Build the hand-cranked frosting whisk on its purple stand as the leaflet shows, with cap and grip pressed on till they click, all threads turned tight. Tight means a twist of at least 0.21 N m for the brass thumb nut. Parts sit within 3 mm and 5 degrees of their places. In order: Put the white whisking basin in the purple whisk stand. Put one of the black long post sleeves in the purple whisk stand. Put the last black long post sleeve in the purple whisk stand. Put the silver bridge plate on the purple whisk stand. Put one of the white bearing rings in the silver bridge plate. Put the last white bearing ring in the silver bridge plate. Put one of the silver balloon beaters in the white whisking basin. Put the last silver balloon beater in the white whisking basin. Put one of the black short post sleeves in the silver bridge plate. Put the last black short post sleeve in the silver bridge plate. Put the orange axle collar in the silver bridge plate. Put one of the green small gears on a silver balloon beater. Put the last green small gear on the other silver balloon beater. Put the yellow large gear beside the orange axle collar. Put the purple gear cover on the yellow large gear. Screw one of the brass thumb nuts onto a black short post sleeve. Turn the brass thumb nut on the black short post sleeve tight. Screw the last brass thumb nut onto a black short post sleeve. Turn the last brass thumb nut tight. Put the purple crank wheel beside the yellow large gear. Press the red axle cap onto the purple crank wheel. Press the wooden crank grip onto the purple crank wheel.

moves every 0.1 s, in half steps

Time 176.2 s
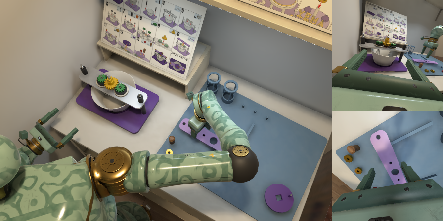C564 R530782360500600500569500573074e542690299 L400760367570494571572500430110e349771257

R562542468501474497500
R546530476500482500500
R530518484500488500500
R514508493500494500500
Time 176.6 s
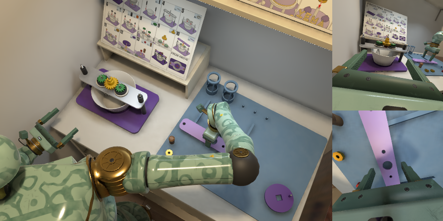C564 R540789355501600500556500583074e542690298 L400760367570494571572500430110e349771256

hold
hold
hold
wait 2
R498498501
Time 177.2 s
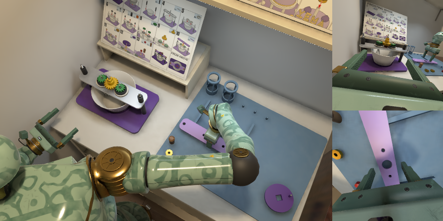C564 R541789355501600500556500583074e543690298 L400760367570494571572500430110e349771257

hold
hold
hold
R499518498500498500500
R498534496e500514513
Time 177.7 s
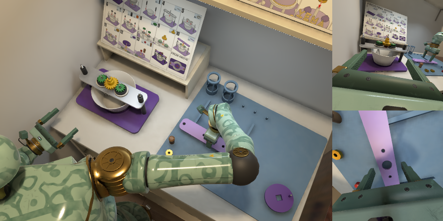C564 R540791355501600500555500583074e543690299 L400760367570494571572500430110e349771257

R498534496
R499524498
R500512500
hold
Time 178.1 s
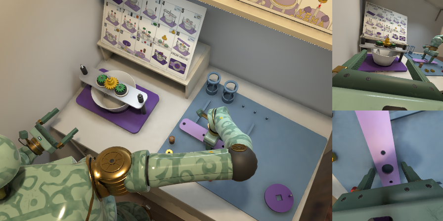C564 R540796355501600500555500583074e542692302 L400760367570494572572500430110e349771257

hold
R499500498500500500460
R499500498500500500460
R500498500500500500460
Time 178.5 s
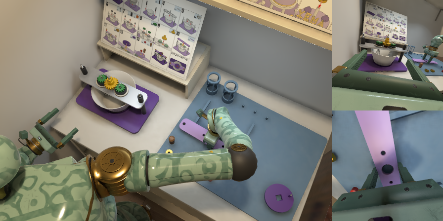C564 R540797354501600500555500583055e542692302 L400760367570494572572500430110e349771257

R500498500500500500490
R498496501500500500490
R494478505500500500490
R489458513
R473450534500498500500
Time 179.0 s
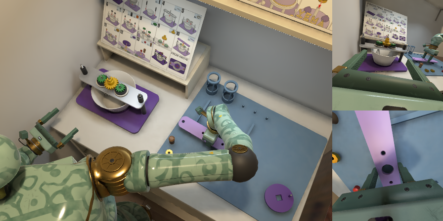C564 R539792356501600500555500583055e542691300 L400760367570494571572500430110e349771257

R454448555
R443448568
R438448571
R436448567500498500500
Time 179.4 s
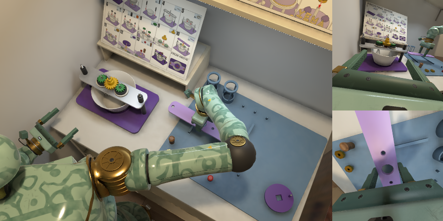C564 R527781370501600500555500584055e542691308 L400760367570494572572500430110e349771257

R434446564
R431444563
R429444559
R427446556501498502500
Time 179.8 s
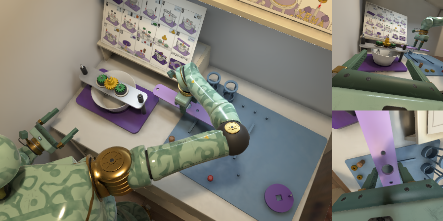C564 R512769384501600500554500584055e539693320 L400760367570494572572500430110e349771256

R423450551
R417452548500498500500
R415454544500498500500e470498568
R413456541e462494569
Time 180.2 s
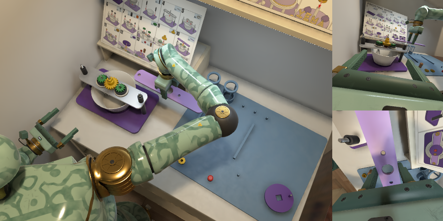C564 R495758395500600500553500585055e533694334 L400760367570494572572500430110e349771256

R412454539e460488566
R409456534501498502500e456490563
R407458530501496502500
R403468526
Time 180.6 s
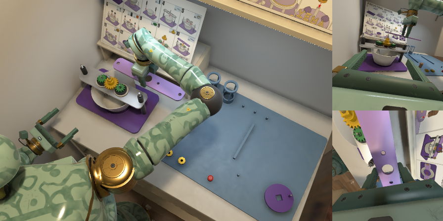C564 R475749403500600500552500586055e523692349 L400760367570494572572500430110e349771256

R399478523502498499500
R396490518
R396500513500498500500
R404510509
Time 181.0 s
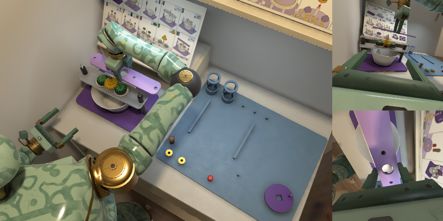C564 R452746407501600500551499586055e508692362 L400760367570494572572500430110e349771256

R415514506501498502500
R442518501
R470520498
R490512498
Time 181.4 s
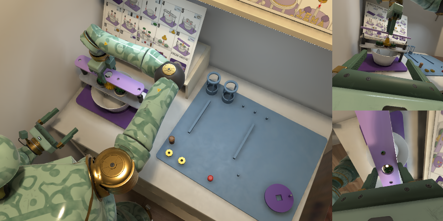C564 R438750408500600500550499587055e498694367 L399760367570494572572500430110e349771256

hold
hold
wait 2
R500498500
R499502498
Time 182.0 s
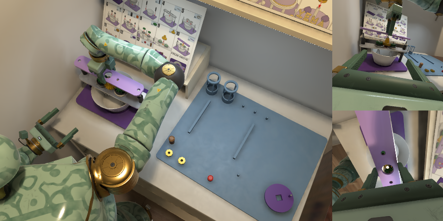C564 R438751408500600501550500587055e498694368 L400760367570494572572500430110e349771256

R499508498501500497500
R499510498
R499512498
R501514497
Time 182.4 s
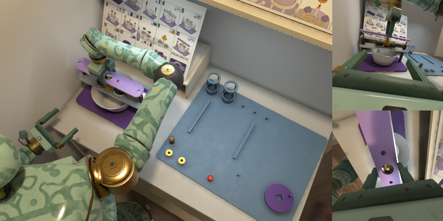C564 R438754408501600501550499587055e498695368 L400760367570494572572500430110e349771256

R502514499
R500514500
R499516498
R500516500
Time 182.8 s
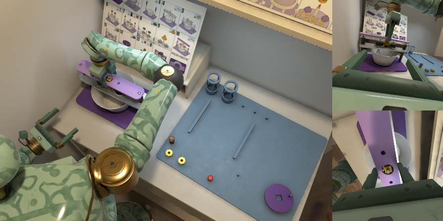C564 R438758407501600501550499587055e498697368 L400760367570494572572500430110e349771256

R500516500
R499516498
R499514498
R500510500
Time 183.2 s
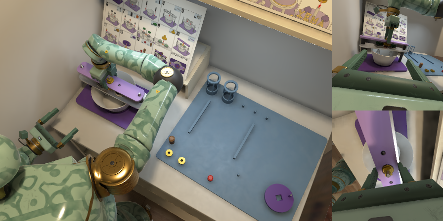C564 R438761407501600501550499587055e497699368 L400760367570494572572500430110e349771257

hold
hold
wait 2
R502500499499500498513
hold
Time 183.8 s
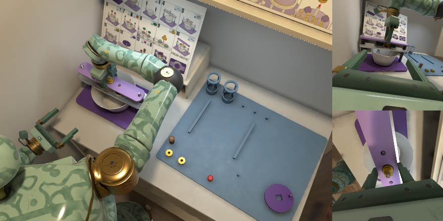C564 R438761408501600501550499587055e497699368 L400760367570494572572500430110e349771256

hold
R499500498500500500500
R499488498
R500466500500496500500
